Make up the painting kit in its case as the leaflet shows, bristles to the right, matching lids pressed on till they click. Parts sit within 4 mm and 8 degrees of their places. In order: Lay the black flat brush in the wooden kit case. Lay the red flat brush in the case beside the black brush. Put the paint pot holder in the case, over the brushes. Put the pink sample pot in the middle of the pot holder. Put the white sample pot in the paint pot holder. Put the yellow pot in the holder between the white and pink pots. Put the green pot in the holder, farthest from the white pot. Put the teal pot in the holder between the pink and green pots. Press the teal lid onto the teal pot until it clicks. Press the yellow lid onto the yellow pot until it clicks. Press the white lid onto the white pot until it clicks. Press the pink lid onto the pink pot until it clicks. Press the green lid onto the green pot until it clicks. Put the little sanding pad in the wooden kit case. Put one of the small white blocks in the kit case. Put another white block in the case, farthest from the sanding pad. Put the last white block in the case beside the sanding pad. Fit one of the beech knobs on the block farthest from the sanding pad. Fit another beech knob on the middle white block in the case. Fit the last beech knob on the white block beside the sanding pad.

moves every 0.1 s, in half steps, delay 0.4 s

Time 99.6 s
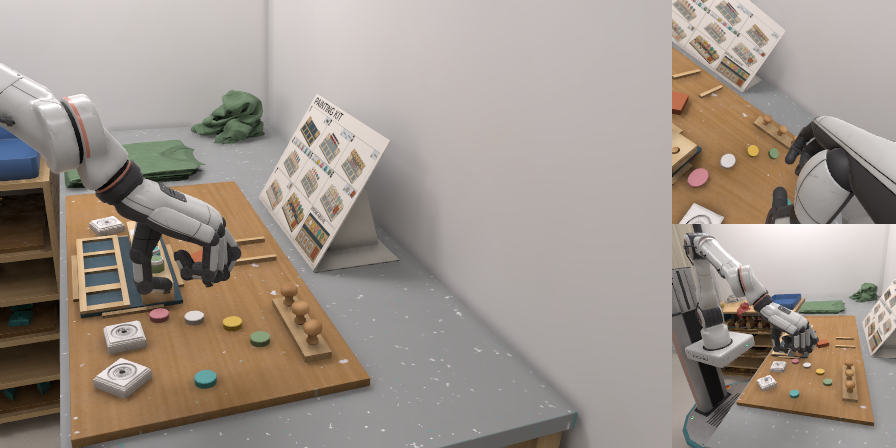C524 R455628461501600501594499534025t523534655i523599656m508562606r486557594l470555585e333532473

R513530470
R512534472500500497500
R509538477
R506540483
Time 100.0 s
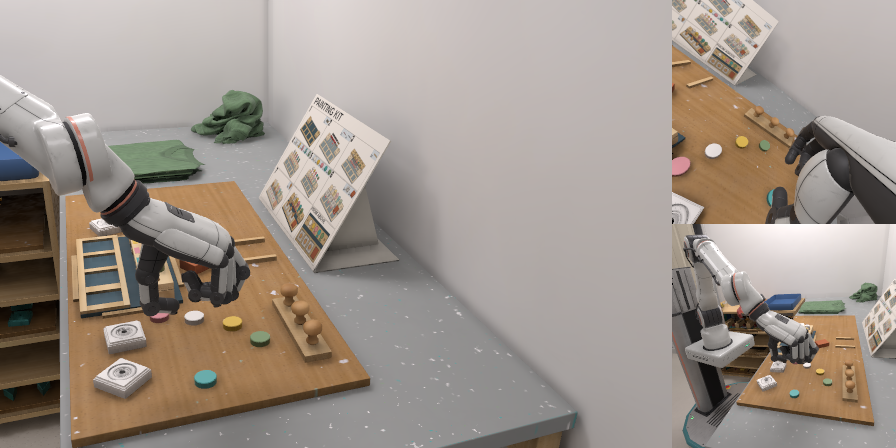C524 R460632453502600501594498535025t523534655i523599656m508562606r486557594l470555585e339535469

R504538487
R503538492
R501532496
R499526499
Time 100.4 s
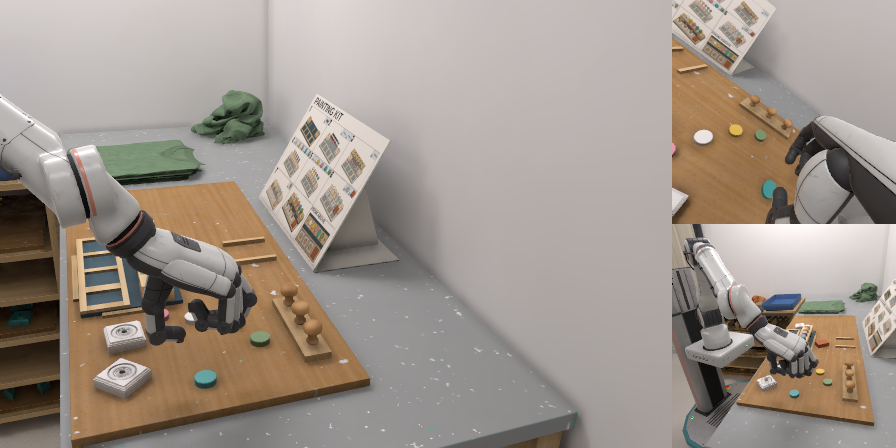C524 R463641447502600501594497535025t523534655i523599656m508562606r486557594l470555585e344538466

R499520499
R499518499
R497510500
hold
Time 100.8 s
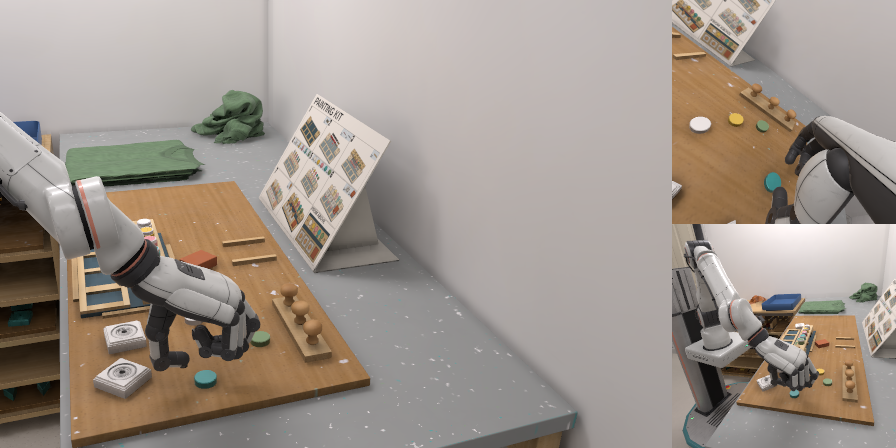C524 R463648445502600501594497535025t523534655i523599656m508562606r486557594l470555585e347541464

hold
hold
hold
hold
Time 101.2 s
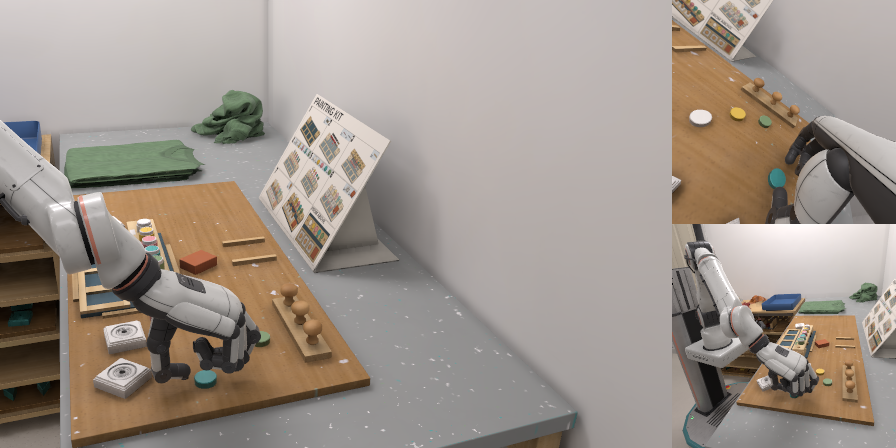C524 R463652445503600501594497535025t523534655i523599656m508562606r486557594l470555585e348541463

R499498501
R499498504
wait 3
R497506500
R497514500
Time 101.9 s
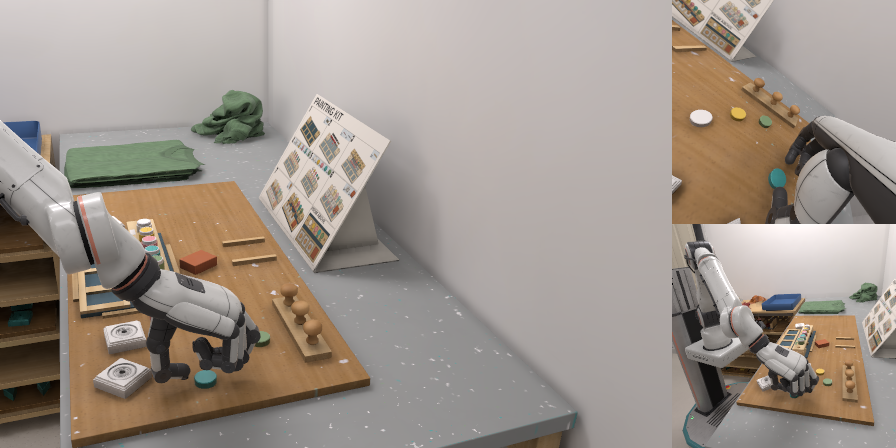C524 R463652446503600501594497535025t523534655i523599656m508562606r486557594l470555585e348541464

R497520500
R499520501
R499512501
hold
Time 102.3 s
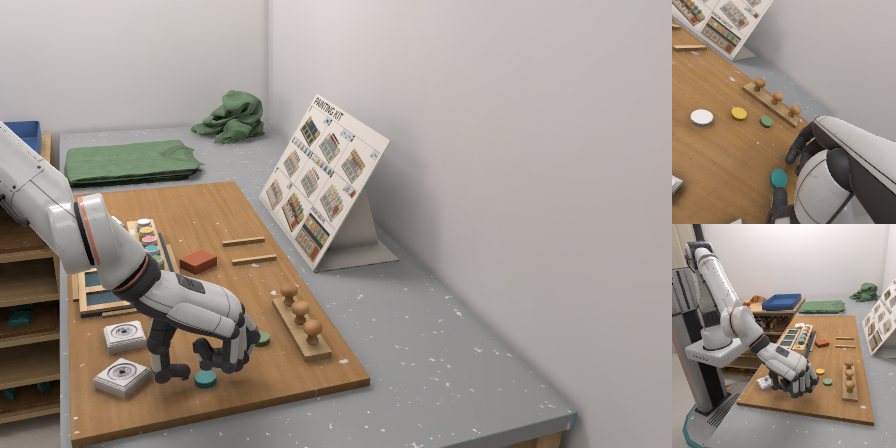C524 R463654445503600501594497535025t523534655i523599656m508562606r486557594l470555585e348542463

R497500500
Rt501505500i501495500
hold
Rt501505500
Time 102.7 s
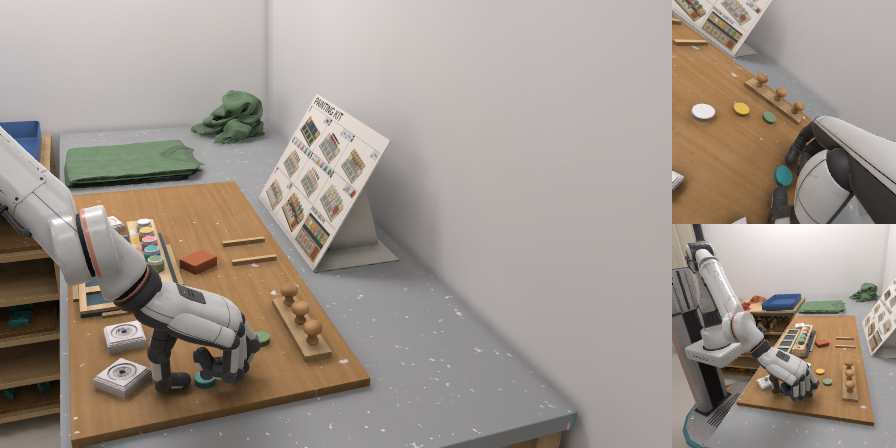C524 R463656446503600501594497535024t523534654i524599656m508562606r486557594l470555585e350542463

Ri500496500
Rt500502500i500496500
Ri500496500
Rt500502500i500496500
Rt500503500i500499500
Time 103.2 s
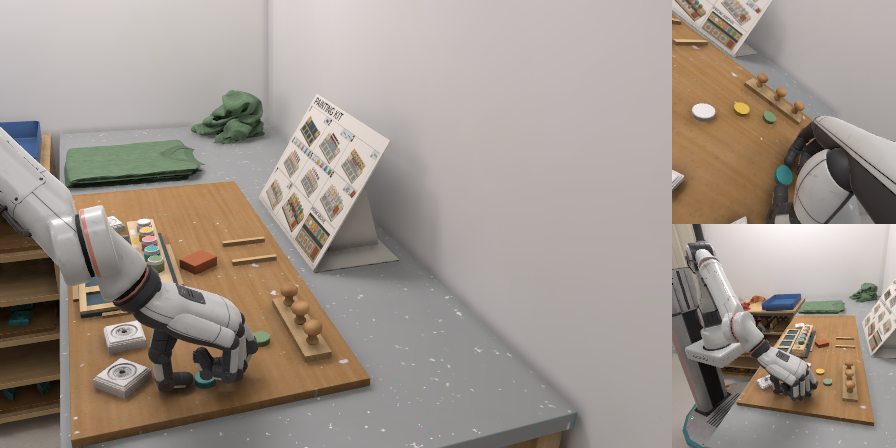C524 R463656445503600501594497535017t524539654i525594656m508562606r486557594l470555585e349542463

Rt500500499m500500499r500500499
Rt500502499i500497499m500500496r500500496l500501497
Rm500500495l501500496
Rt501503500i501496499m500500495r500500496l501501496
Rm500500495r500500496l501501496
Rm500500496r500500496
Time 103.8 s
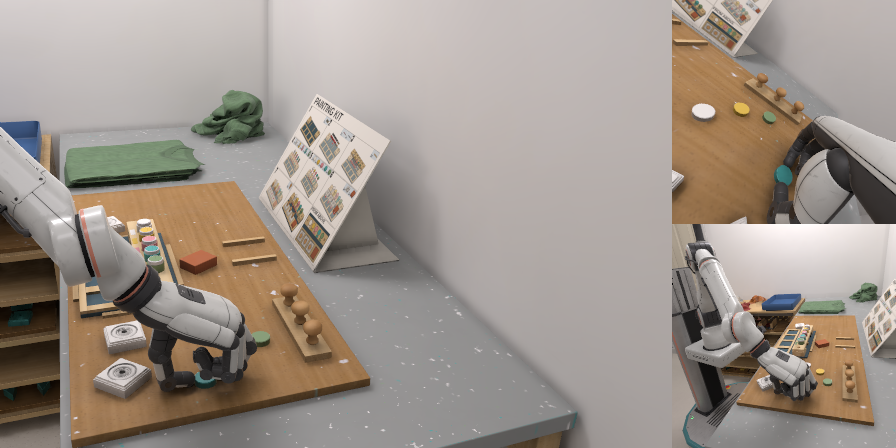C524 R463656445503600501594497535014t524541654i525592656m509562605r486557593l470555584e349542463

Rt500503499m500500496r500501496l500501497
R499488501m501500496r500501496l500501497
R497468503
R494442511i500496499m500501497r499501497l500501497
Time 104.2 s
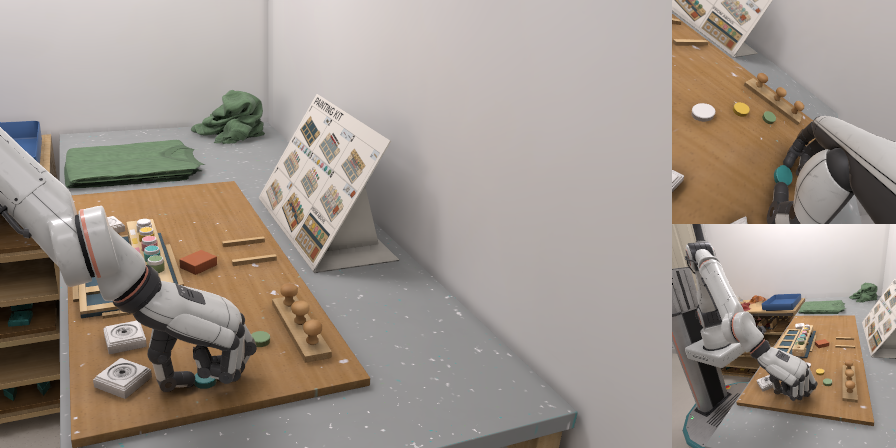C524 R463656445503600501594497535013t524541654i525590656m509562598r486557588l470557579e349542463

R486424525
R477422545
R467436566t501504499m500501499r500502499
R459456581
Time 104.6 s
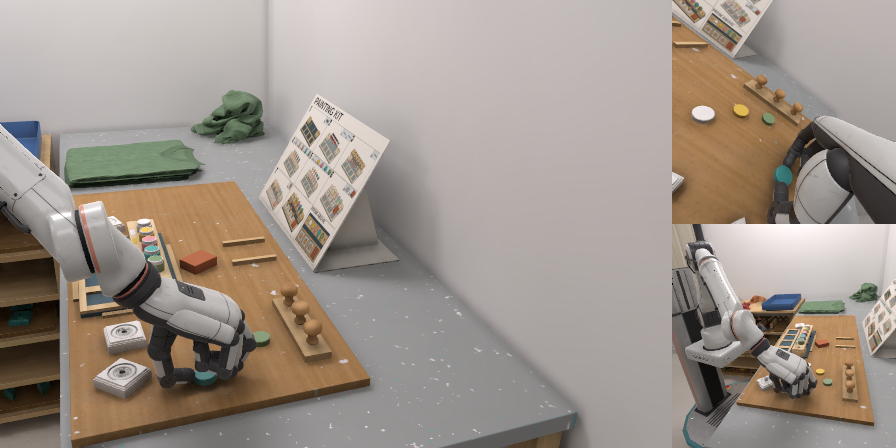C524 R463650446503600501594497535013t524541654i525590656m509562593r486558583l470558575e347540464

R455474588
R452486588
R454494590
R452496591
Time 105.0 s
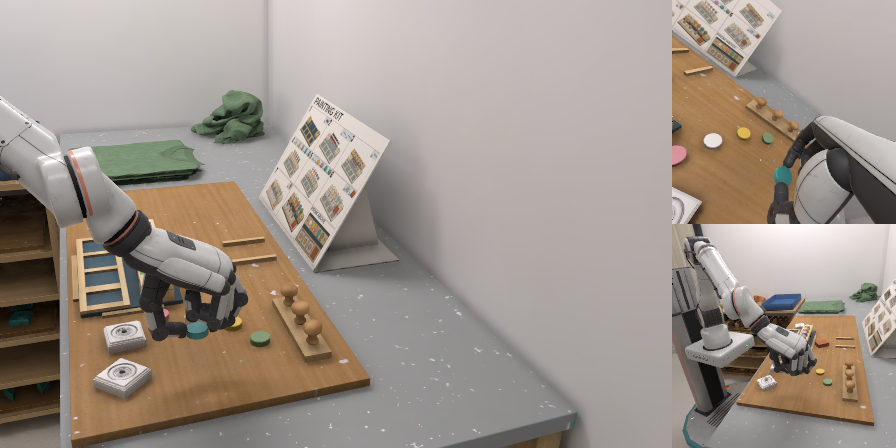C524 R458638457503600501594496534014t524541654i525590656m509563592r486559582l469558574e335533472

R452500591
R454498590
R455498591
R454498590
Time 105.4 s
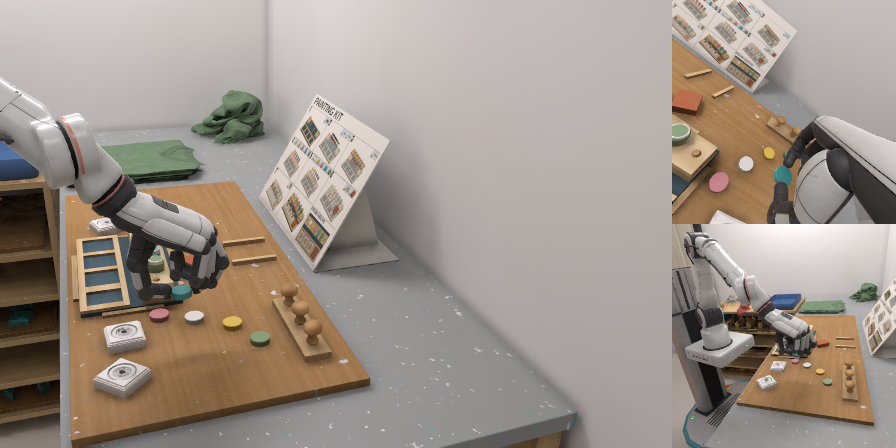C524 R448635477503600500594497534014t524541654i525590656m509564592r486560582l469558574e323529479

R454500590
R455502588
R455504588
R461508574
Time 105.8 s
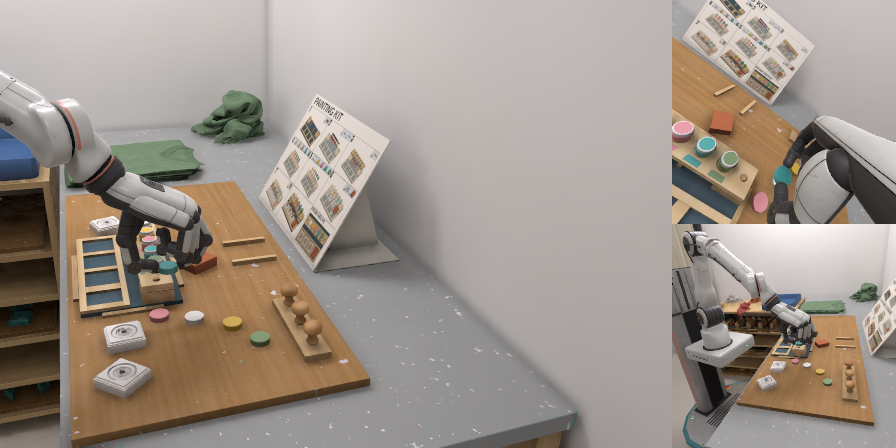C524 R438635497503600500594497534014t524541654i525590656m509564592r486560582l469558574e313527482

R470512555
R483512534
R491506514
R497500503
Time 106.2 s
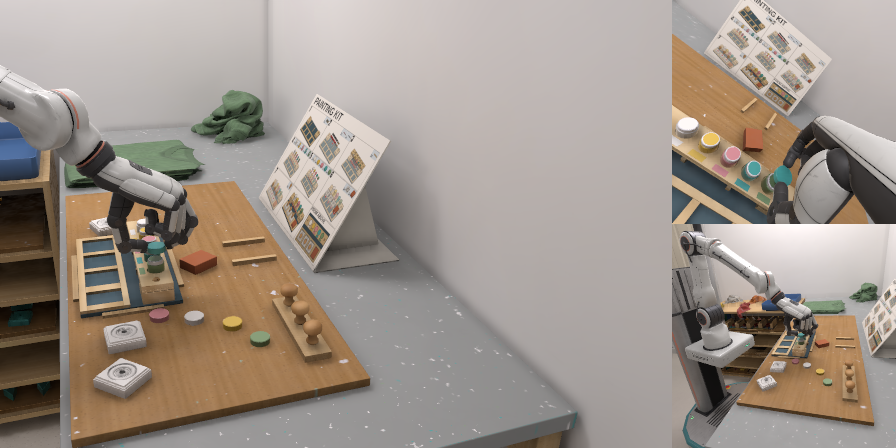C524 R429636516503600500594497535014t524541654i525590656m509564592r486560582l469558574e306527483

hold
hold
hold
hold
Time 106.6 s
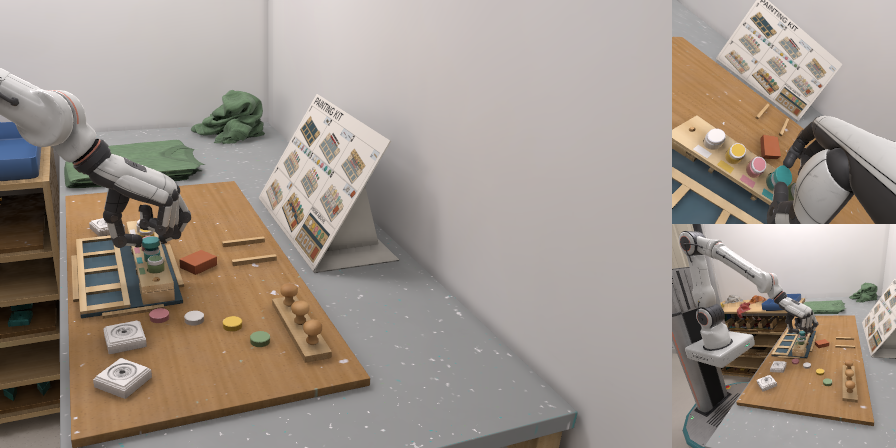C524 R426638522503600501594497535014t524541654i525590656m509564592r486560582l469558574e306527483

R500500497
hold
hold
hold
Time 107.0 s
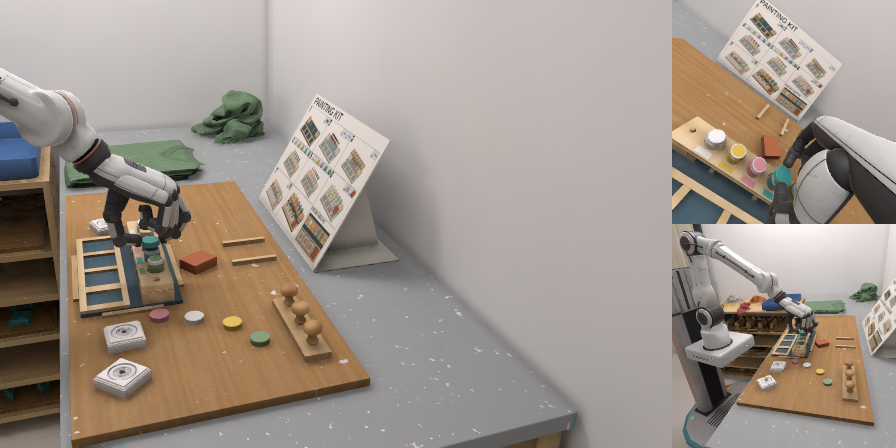C524 R426638522503600501594497535014t524541654i525590656m509564592r486560582l469558574e306527483

R500502497
R500506497
R500508497
R499508499
R499508499
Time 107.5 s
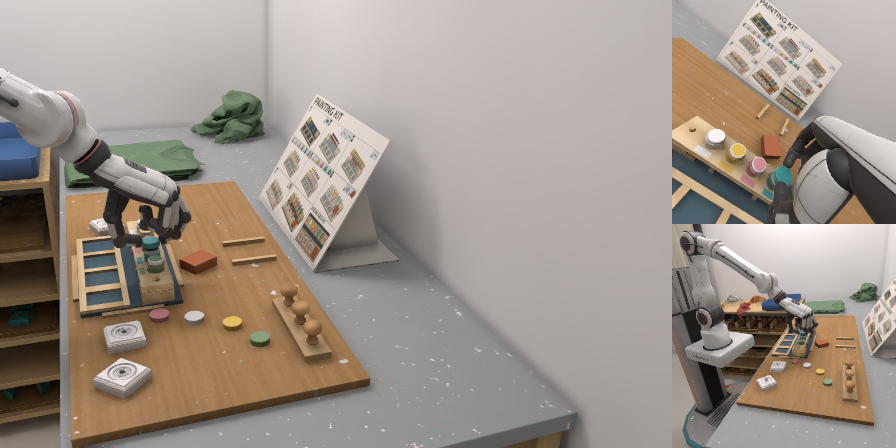C524 R426638522503600501594497535014t524541654i525590656m509564592r486560582l469558574e307527483

R499508499
R499508499
R499508499
hold
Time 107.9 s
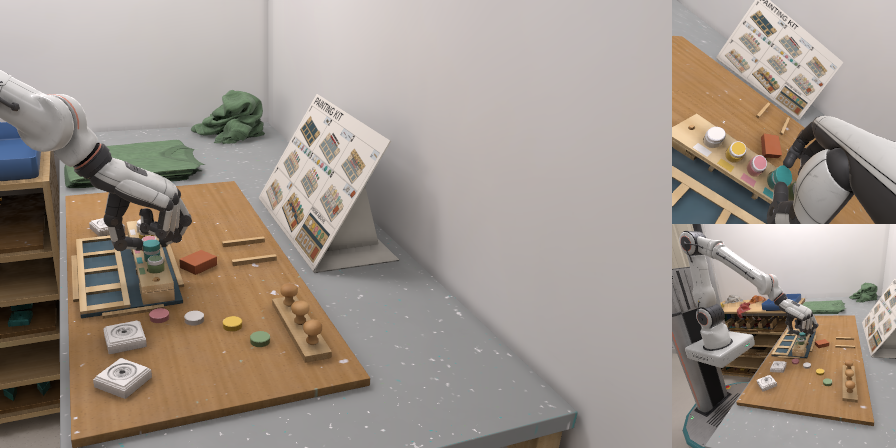C524 R426640522503600501594497535014t524541654i525590656m509564592r486560582l469558574e308527483

hold
hold
R499504499t500506499i501494498l500500501
R499508499t501510497i502490496
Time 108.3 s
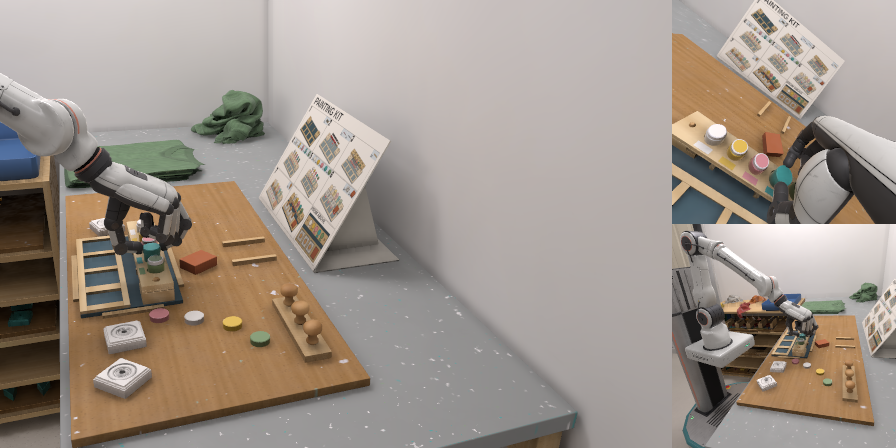C524 R426642522503600501594497535014t524541654i525590656m509564592r486560582l469558574e308527483

R499512499t501511497m500500499r499500499l500501499
R497514500i502490496m500500498r499501498
R497516500
R499518499l501500499
R499520499
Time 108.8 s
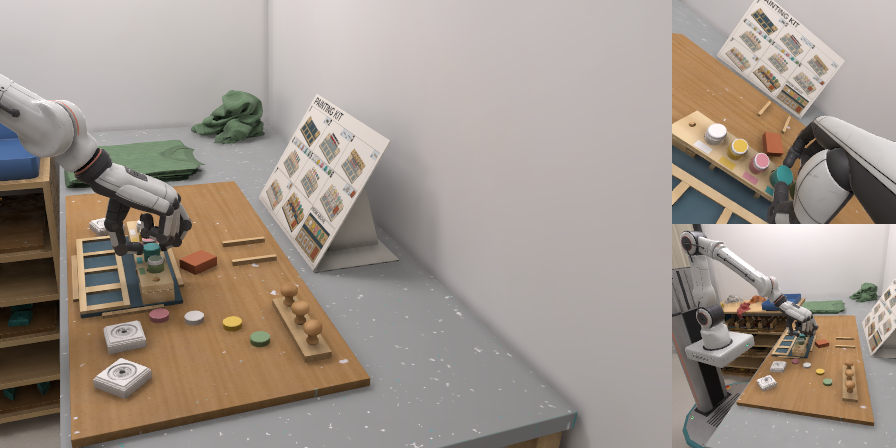C524 R426642522503600501594496535013t524542654i525589655m509564591r486560581l469559574e309527484

R499498499
hold
hold
hold
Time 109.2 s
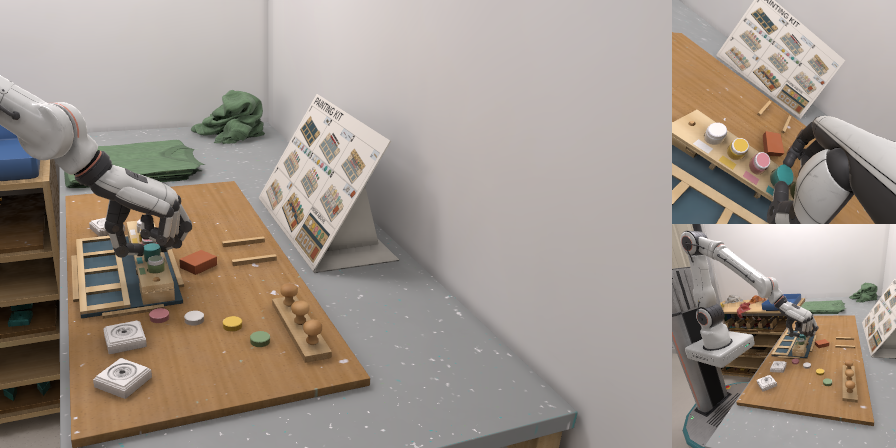C524 R426643522504600501594496535013t525542653i525589654m509564590r485561580l469559573e309527484

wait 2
R497502500t501506498i501494498
Rt500501500i500499500l500501500
Rt500499500i500501500l500500501
Rt500498500i500501500l500499500
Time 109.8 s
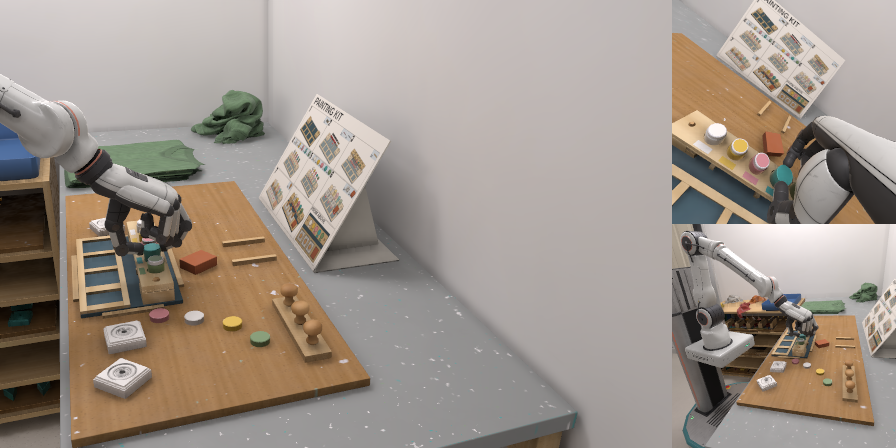C524 R426642522503600501594497535013t524542654i525589655m509564590r485561580l469559573e309527484

R499500499t500498500i500502500l500499500
R499500499t500497500i500502500
Rt499495500i499506500m500499505r500499502l501498503
Rm500499508r500500505l501499505
Rt500498501m500500508r500498506l501499504
Rm500500509r501495507l502498507
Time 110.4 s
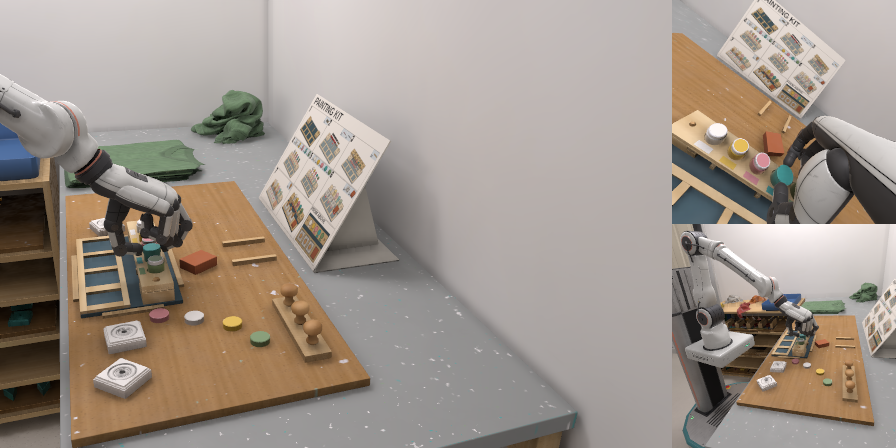C524 R426642522503600501594497535017t524540654i525592656m509564590r485561580l468559573e309527484

Rm500499508r501496506l501498506
R499494499i500500501r501498505l501499505
R500476497r500500503
R506454492t499499500i499501501m500500501r500500502l501500502
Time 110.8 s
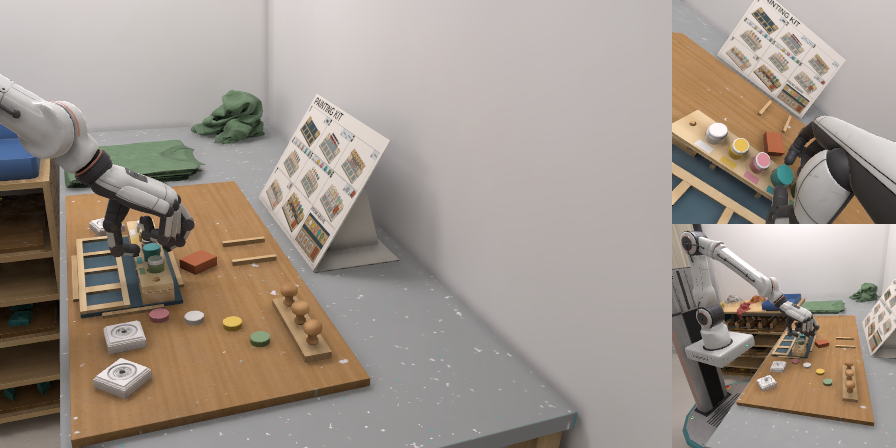C524 R426642522503600501594497535023t524535655i524597656m509563599r486558586l469557578e309527484

R526440475r499501502
R547438457500498500500t500499500
R563454441501496501500r500501502
R573472432500496500500
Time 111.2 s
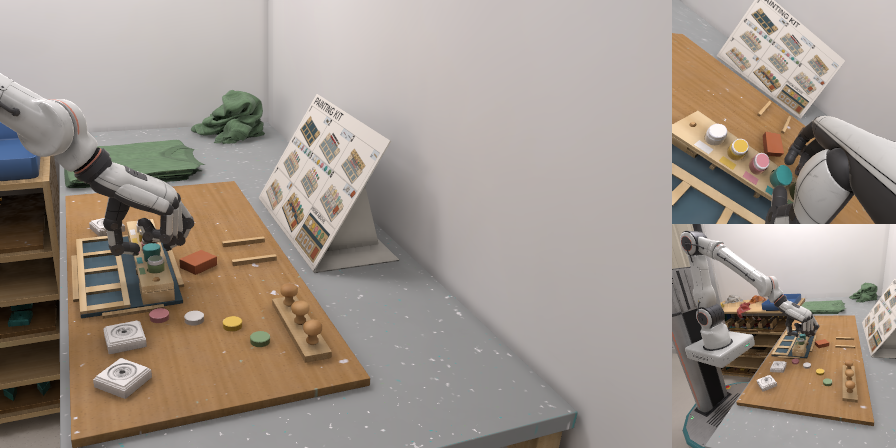C524 R426639522503600501594497535022t524536655i524597657m509562605r486556591l469556583e306527483

R579488429500496500500
R577496430500496500500
R576506429499496499500
R577516428
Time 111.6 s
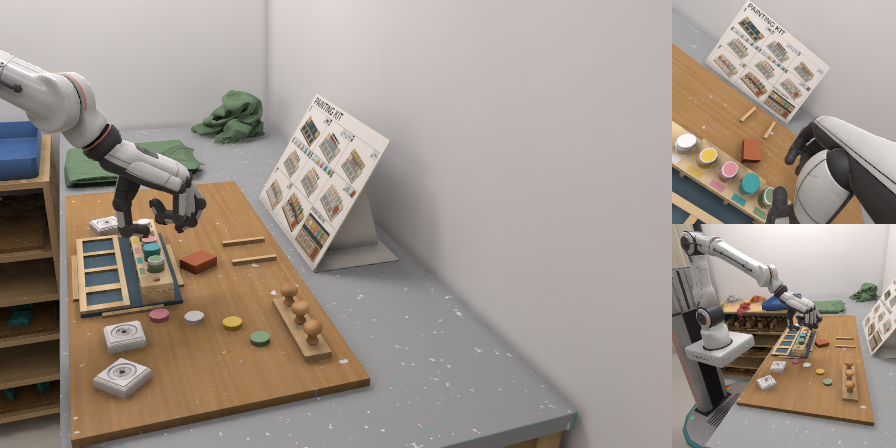C524 R437628511503600502593497537024t524535655i524598657m509562605r486557594l470555585e313527483

R572536433500498497500
R562556440500496497500
R546574455
R530584471500498497500
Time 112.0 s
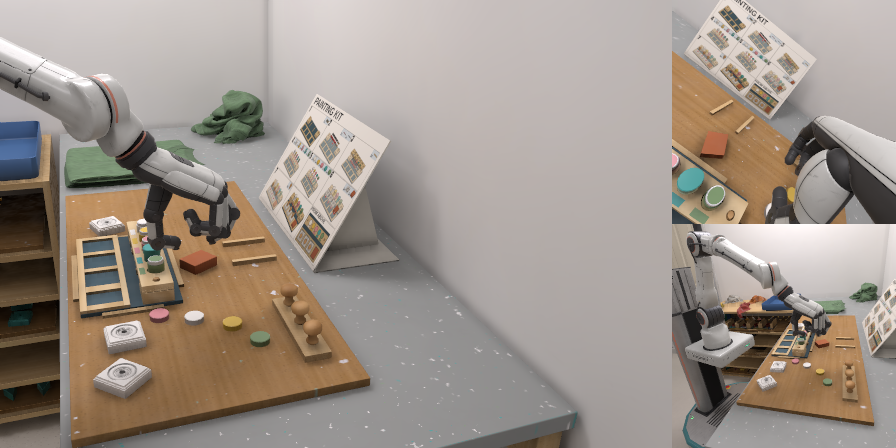C524 R454628496502600501592498540024t524535655i524598657m509562605r486557594l470555585e330531481

R514576486
R504560493
R499532499
hold
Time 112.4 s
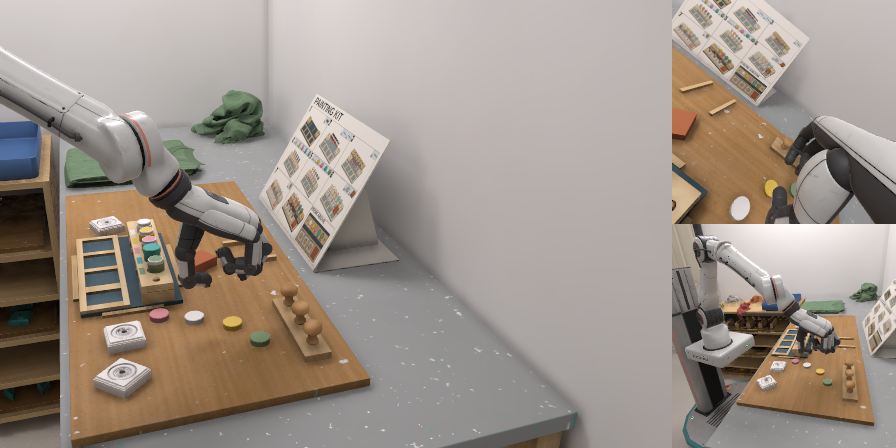C524 R467641484502600502591498542024t524535655i524598657m509562605r486557594l470555585e345538477

R499496501499500499500
hold
hold
R497500500
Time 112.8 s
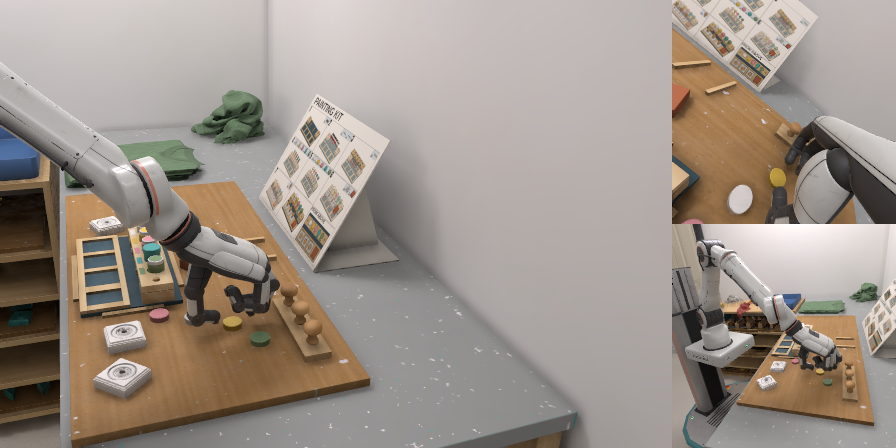C524 R468652483502600502590497543024t524535655i524598657m509562605r486557594l470555585e349540476

hold
R497502500
R499510501
R499518501
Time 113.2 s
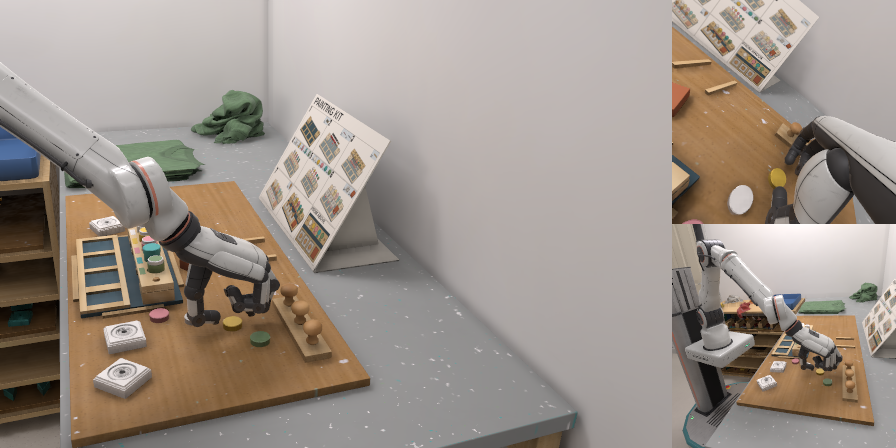C524 R468652483503600501590497543024t524535655i524598657m509562605r486557594l470555585e349540476

R497522500
R497516500
hold
Ri500501500
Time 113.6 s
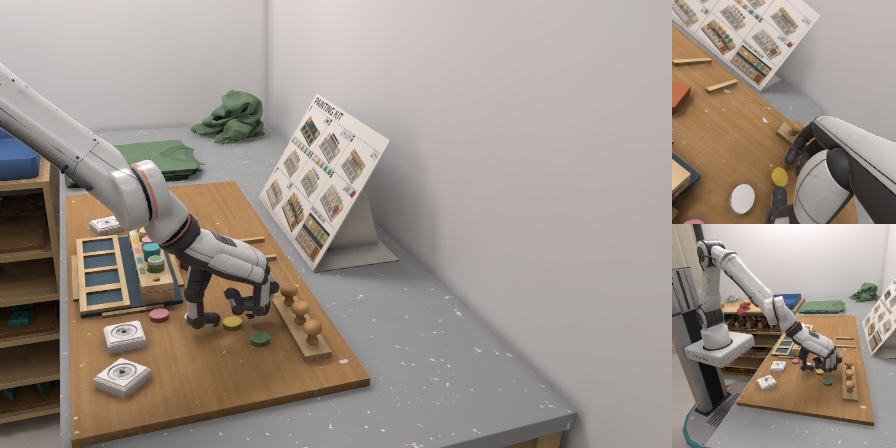C524 R468654483503600501590497543024t524535655i524598657m509562605r486557594l470555585e350540476

Rt500504500i500497500
Rt501506500i501495500
hold
Ri500495500
Ri500495500
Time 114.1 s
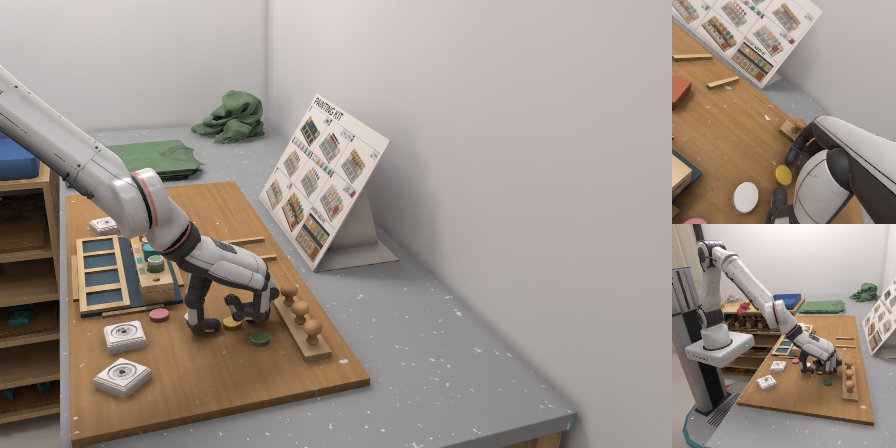C524 R468656483503600501590497543023t524535655i524598656m509562605r486557594l470555585e351541476

Rt500501500
Rt499498500i500500501
Rt499500499i500499499m500500499r500500498l500500499
Rt500502499i500498499m500499495r500500496l501500496
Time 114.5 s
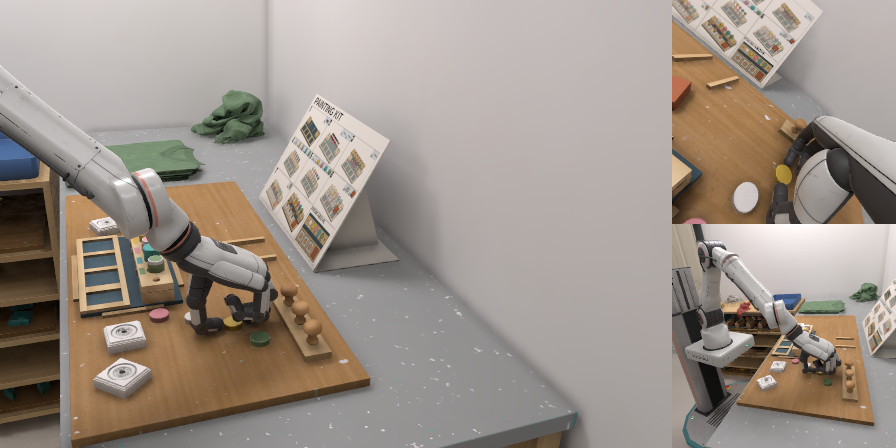C524 R468656483503600501590497543015t524540654i524592656m509562605r486557594l470555585e351541476

hold
Rt501504500i501496500m500500495r500500496l501501496
Rm500500495r500500496l501501496
Rr500500496
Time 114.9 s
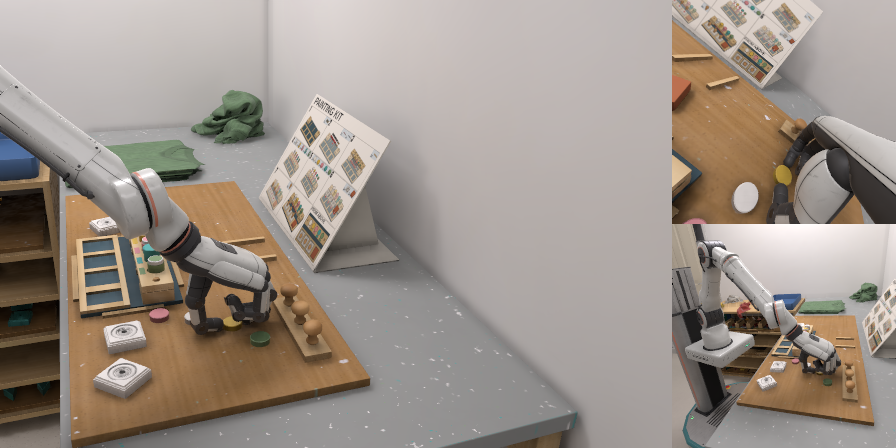C524 R468656483503600501590497543015t524540654i525591656m509561604r486557592l470555583e351541476

R497498500m500500496r499501496l500501497
R496480501t501504499i500496499m500501496r499501496l500501497
R493454504
R486426514m500501497r500501497l500501498
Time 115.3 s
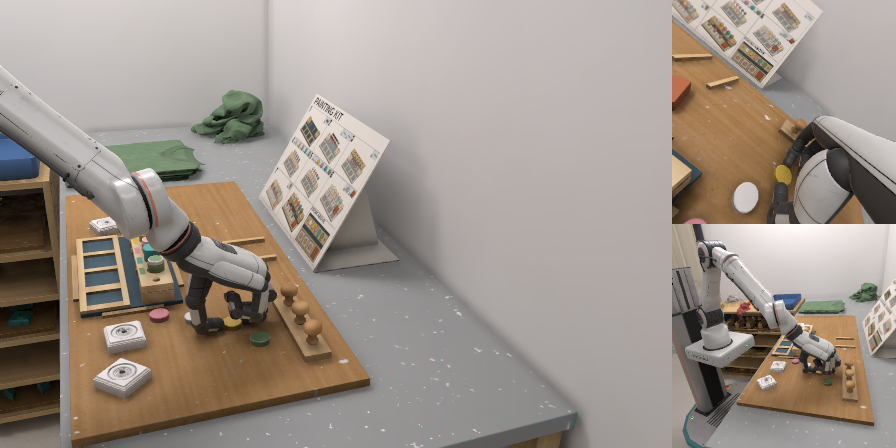C524 R468656483503600501590497543013t524541654i525590656m509561597r487557587l471556578e351541476

R474414528500502500500m500501499r500502498
R457424548500504500500m500501499
R444438566r499502499
R435460574499502501500
